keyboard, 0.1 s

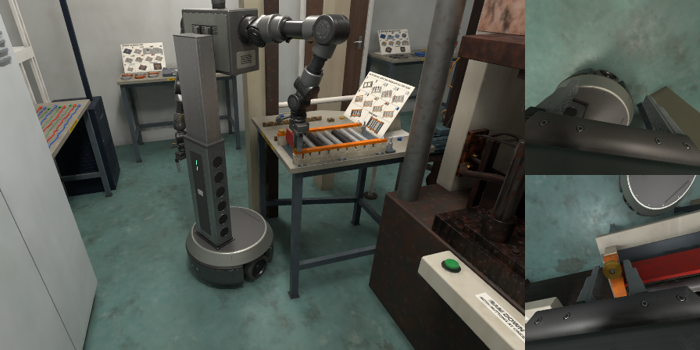R 144 602 1354, 0 100 0, -25 0 97, 37. L -526 987 1936, 0 100 0, 57 0 82, 110. Base. Camera 1549, -1 48 88, 100 2 0

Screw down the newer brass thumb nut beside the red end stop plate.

R> q13 z7
